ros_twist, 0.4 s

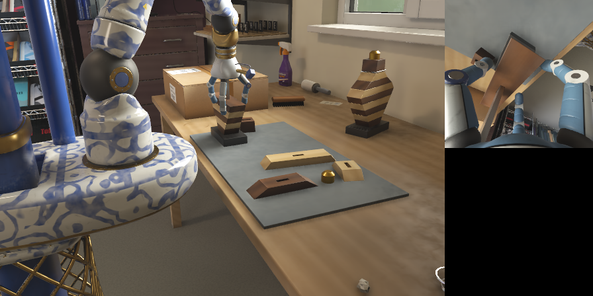R 403 285 141, 5 19 -98, -100 1 -5, 88, tips 0 -56 147, 43 25 147, -43 25 147. Base. Camera 28 -791 431, 29 89 -36, 94 -33 -4

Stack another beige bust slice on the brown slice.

twist: {linear: {x: 0.009, y: -0.037, z: 0.057}, angular: {x: -0.01, y: 0.01, z: -0.05}}
gripper: {position: 0.086}
thumb: {thumb_x: 0.000, thumb_y: 0.008, thumb_z: 0.000}
index: {index_x: 0.000, index_y: 0.000, index_z: 0.000}
middle: {middle_x: 0.000, middle_y: 0.000, middle_z: 0.000}
cmd_vel: {linear: {x: 0.000, y: 0.000}, angular: {z: 0.000}}
